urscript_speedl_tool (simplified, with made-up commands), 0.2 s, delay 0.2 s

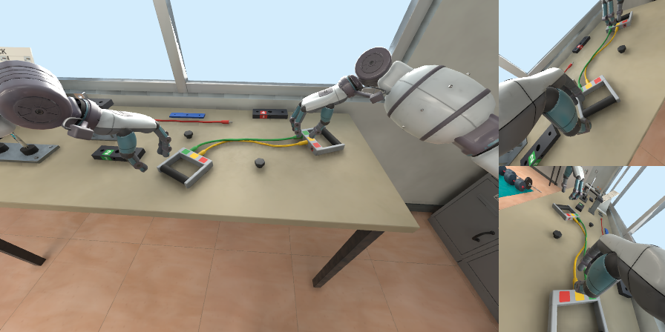R 200 373 543, -10 99 2, -98 -10 15, 26, tips 21 35 153, 30 81 155, 6 81 155. L -272 350 383, 1 100 1, -52 2 -86, 50, tips 21 -23 153, 30 -93 154, 6 -93 154. Base. Camera 440, 0 71 71, 100 0 0

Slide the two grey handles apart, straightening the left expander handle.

right: speedl(in_tool([-0.018, -0.185, -0.005, -0.05, 0.06, -0.48]), a=5)
right: rq_move(200)
right: set_thumb([0.000, 0.000, 0.000])
right: set_index([0.000, 0.000, 0.000])
right: set_middle([0.000, 0.000, 0.000])
left: speedl(in_tool([0.000, 0.000, 0.000, 0.00, 0.00, 0.00]), a=5)
left: rq_move(149)
left: set_thumb([0.000, 0.000, 0.000])
left: set_index([0.000, 0.000, 0.000])
left: set_middle([0.000, 0.000, 0.000])
set_base([0.000, 0.000, 0.00])
